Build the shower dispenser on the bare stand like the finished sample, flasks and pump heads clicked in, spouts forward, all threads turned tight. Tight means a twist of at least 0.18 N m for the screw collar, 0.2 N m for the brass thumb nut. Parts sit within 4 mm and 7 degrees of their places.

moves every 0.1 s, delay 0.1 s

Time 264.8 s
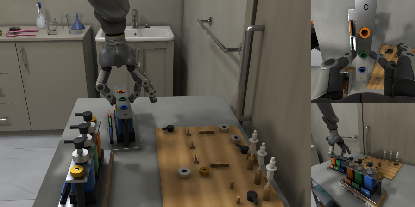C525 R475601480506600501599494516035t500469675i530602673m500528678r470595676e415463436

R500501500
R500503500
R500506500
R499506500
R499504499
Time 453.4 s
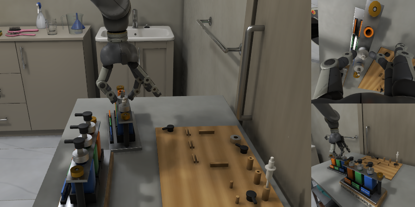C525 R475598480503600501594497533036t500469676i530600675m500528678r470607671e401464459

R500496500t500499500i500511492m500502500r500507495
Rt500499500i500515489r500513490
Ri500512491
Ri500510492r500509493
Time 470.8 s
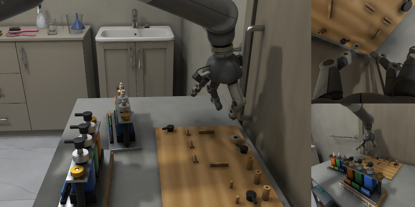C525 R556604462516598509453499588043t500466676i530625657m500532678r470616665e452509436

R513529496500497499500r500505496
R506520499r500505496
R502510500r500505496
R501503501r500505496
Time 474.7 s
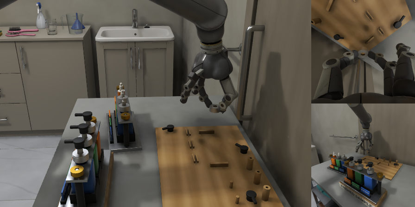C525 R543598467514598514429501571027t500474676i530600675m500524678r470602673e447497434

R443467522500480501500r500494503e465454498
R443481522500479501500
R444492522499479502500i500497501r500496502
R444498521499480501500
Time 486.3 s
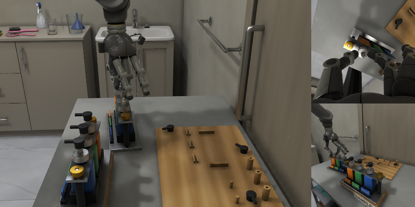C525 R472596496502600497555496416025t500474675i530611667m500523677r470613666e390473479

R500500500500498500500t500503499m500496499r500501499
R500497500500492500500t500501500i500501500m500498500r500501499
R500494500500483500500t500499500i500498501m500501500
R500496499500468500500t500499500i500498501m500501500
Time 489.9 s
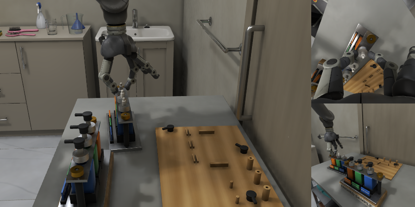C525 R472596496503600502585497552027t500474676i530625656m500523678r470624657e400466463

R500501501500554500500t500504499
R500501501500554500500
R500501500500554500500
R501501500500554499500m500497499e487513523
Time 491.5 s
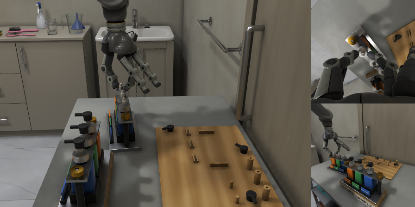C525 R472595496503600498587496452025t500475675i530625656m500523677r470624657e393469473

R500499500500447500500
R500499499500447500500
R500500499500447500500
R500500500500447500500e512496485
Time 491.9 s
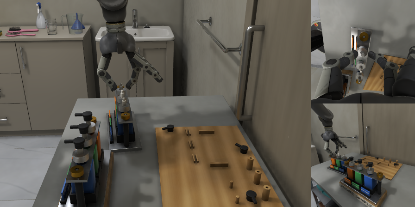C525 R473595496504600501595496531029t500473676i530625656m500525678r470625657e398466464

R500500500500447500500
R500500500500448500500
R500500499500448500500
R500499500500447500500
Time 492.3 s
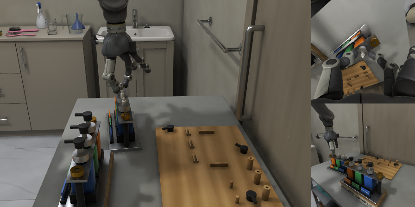C525 R472595496502600503542496591029t500473676i530625656m500525678r470625657e403464457

R500499500500447500500e511501489
R500500500500447500500
R499501500499447500500
R500500499499447500500
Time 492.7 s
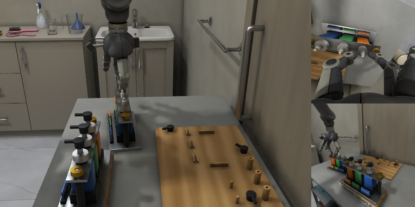C525 R472595496499600504463496593029t500473676i530625656m500525678r470625657e408464451

R500499500500448500500
R500500499500448501500e510503491
R500501499500447501500
R500500500500451500500
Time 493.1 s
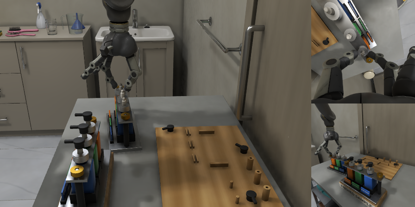C525 R472595496497600501407497536029t500473676i530625656m500525678r470625657e413465446

R500499500500470500500
R500500500500490500500
hold
R500500500
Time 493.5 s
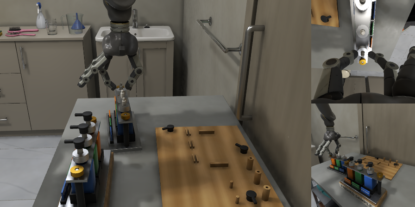C525 R472595496496600500401496489029t500473676i530625656m500525678r470625657e416466444

Rt500501500m500499500
R500503500t500505499i500498502m500493498r500498501
R500507500500504500500t500502500i500499500m500498500r500501500
R500505500500523500500t500506498i500497502m500491497r500498502
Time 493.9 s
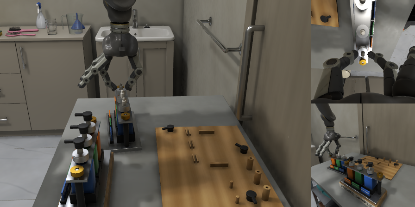C525 R472596496496600500401496490024t500475676i530624657m500522678r470623658e416466444

R499502500500544500500t500500501i500501499m500501500r500502499
R499502500500553500500m500501500e489497513
R500502500500555500500m500501501r500501499
R500502500500555500500t500501500
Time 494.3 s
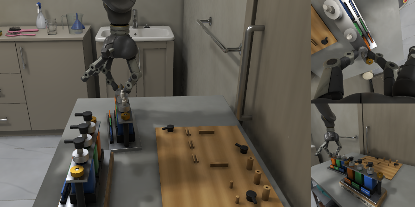C525 R472597496497600502415497552026t500474676i530625657m500523678r470625657e414466447

R499501499500555500500t500502499
R499501499500555500500
R499501500500554500500e487500515
R499501501500554500500m500498500
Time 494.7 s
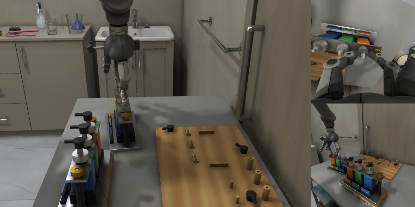C525 R473597496500600503483497598027t500474676i530625657m500524678r470625657e409465452

R499501501500554500500t500503499
R499501500500554500500m500498500
R499501501500554500500m500498500e486503518
R499501501500554500500t500504499
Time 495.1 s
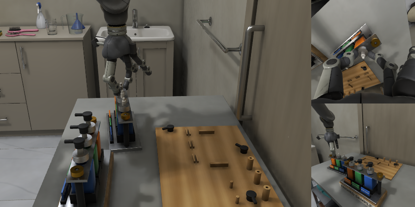C525 R473597496502600502561497579027t500474676i530625657m500524679r470625657e403465459

R500501501500554500500m500497499
R500501501500554499500e486506520
R500501501500550499500
R500501501500531500500t500505499
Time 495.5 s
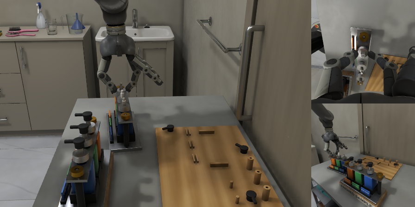C525 R472597496504600500600496509027t500474676i530625657m500524679r470625657e398467467

R501501500500510500500m500496499
Rm500495499
Rt500505499
R501500500500498500500t500500499m500500499
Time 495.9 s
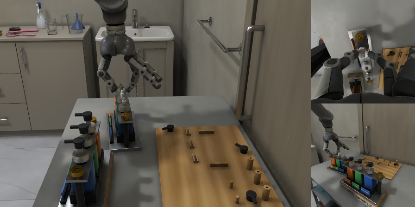C525 R472597496504600500599496490026t500475676i530625657m500524679r470625657e396468470

R501494500500492500500t500496499m500504499
R500489500500483500500t500495499m500505499
R500491499500470500500t500495500m500505500e502493488
R500496499500460500500e506494487
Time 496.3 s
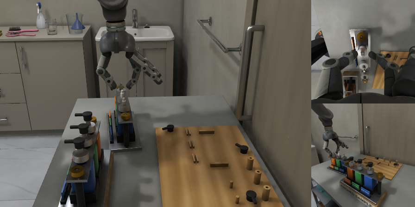C525 R472594496504600500599496510033t500471675i530625657m500527678r470625657e396467467

R500500500500455500500e510495485
R500500500500454500500
R500499500500454500500m500501500
R500501500500458500500
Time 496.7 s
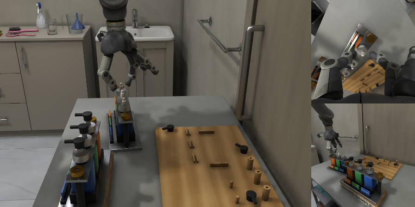C525 R472594496503600502570496571036t500469675i530625657m500529678r470625657e399464461

R500508500500474500500
R500514500
R500514500
R499509500
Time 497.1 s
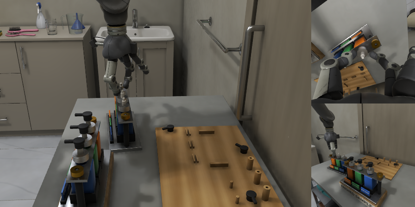C525 R473598496502600503544497590037t500469676i530625657m500529678r470625657e404465458

R499504499
hold
hold
hold
R500500500500511500500t500504500m500496500
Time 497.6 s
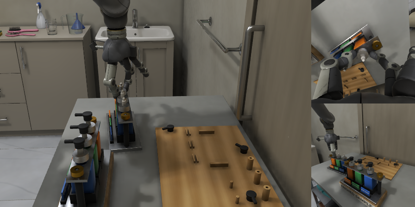C525 R472599496502600503545496589037t500469676i530625657m500529678r470625657e405466459

R500500500500521500500
R500500500500515500500t500504500m500496500
Rt500499500m500496500
Rm500496500
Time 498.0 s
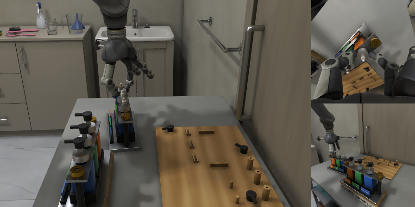C525 R472599496502600503562497579032t500471676i530625657m500526678r470625657e403466460

R501500500500503500500t500506499i500499501m500492498r500499501e497501504
R500500500500515500500t500518494i500494506m500477491r500493506
R499500500500525500500t500528489i500493506m500464482
R500499500500518500500t500529488i500493506m500461480r500493506
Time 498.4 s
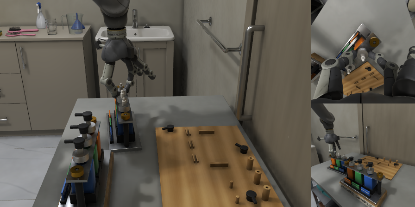C525 R472599496503600502570496572029t500472676i530624658m500524678r470623658e402467462

Ri500492506m500460480r500492506
Ri500492506r500492506
Ri500492506m500461480r500492506
R500499500500502500500i500492505r500492505
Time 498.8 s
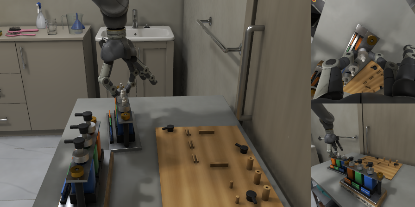C525 R472600496503600502580497560026t500473675i530614666m500523677r470614666e401467464

R500499500500509500500i500492505r500492505
R500499500500514500500
R500499500500510500500i500493504r500493504
hold
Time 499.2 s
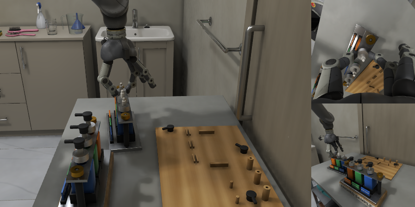C525 R472600496503600502586497551026t500473675i530605671m500523677r470605672e400467465

hold
R500499500500508500500i500497501r500497501
R500499500500515500500
R500499500500511500500i500497501r500498501
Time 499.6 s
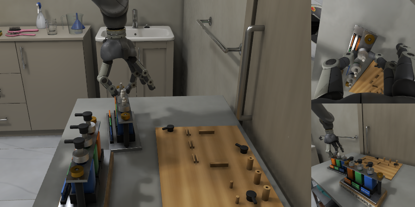C525 R472600496503600501589497545026t500473675i530600674m500523677r470599675e400467465

Ri500496501r500497501
R501499500500502500500
hold
hold
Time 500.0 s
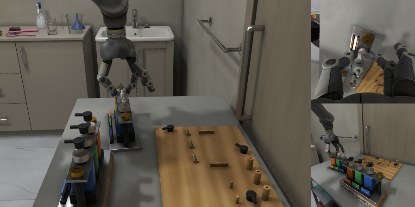C525 R472599496503600501593497536026t500473675i530595676m500523677r470596676e400468466

R500499500500509499500
R500499500500515499500
R500499500500511500500
hold
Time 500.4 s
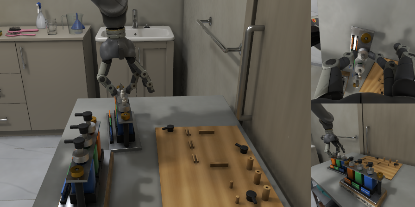C525 R472599496504600501596496526026t500473675i530594676m500523677r470595676e398468467

hold
Rt500521492m500469486
Rt500507498m500489497
R500500500t500499500m500501500
Rt500498500m500502500
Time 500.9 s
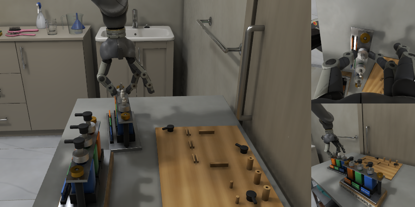C525 R472599496504600501597496523028t500472675i530594676m500524678r470595676e398468467

Rt500497500m500503500
Rt500496500m500503500
Rt500495500i500514493m500506500r500514492
Ri500517491m500505500r500517491
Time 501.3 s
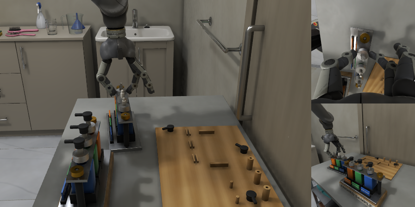C525 R472599496504600501597496522035t500469676i530595676m500527678r470595676e398468467

Rt500498500i500521488r500517490
Ri500515490r500515490
Ri500512491r500513490
Ri500508493r500510492
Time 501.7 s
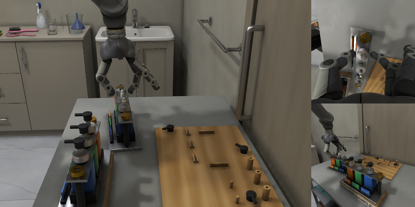C525 R472599496504600500597496522042t500466676i530617663m500531678r470616664e398468468

R500499500i500506495r500506495
R500498500
R500496500
R500492499
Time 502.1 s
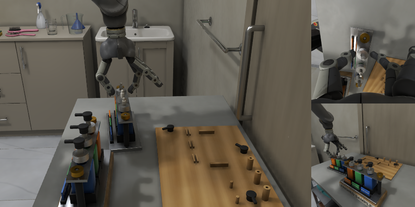C525 R472599496504600500597496522042t500466676i530625657m500531678r470624657e398468467

R500486499500501500500
R503475499500503500500e491492495
R508468497500506500500e491492494
R521474491500517500500e501500499
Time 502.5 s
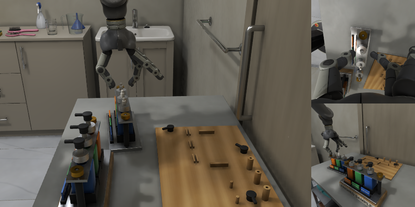C525 R474590496504600501598496519042t500466676i530625657m500531678r470625657e396466466

R535487484500528501500e513511507
R546509480500536501500
R552528478500540500500
R552541477500541500500
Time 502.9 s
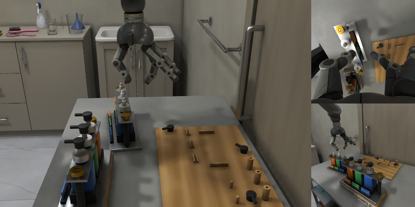C525 R490589488503600499596497474042t500466676i530625657m500531678r470625657e401470468

R550546478501540500500
R543546481501534499500
R532542485500526499500
R519534491500516498500
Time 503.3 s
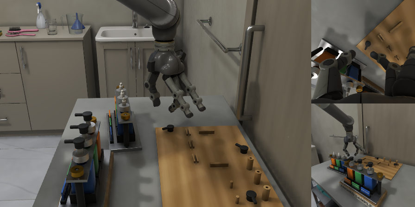C525 R510608479501600497568498427042t500466676i530625657m500531678r470625657e420491475

R509525496501507498500
R502514499e503509504
R500506500
hold
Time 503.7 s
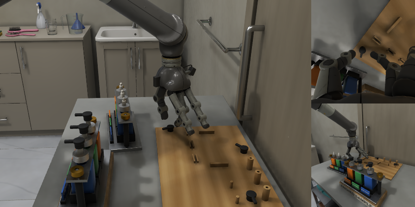C525 R514617478501600498560498420042t500466676i530625657m500531678r470625657e426501477

R500501499500500500500
R500500499
hold
hold
hold
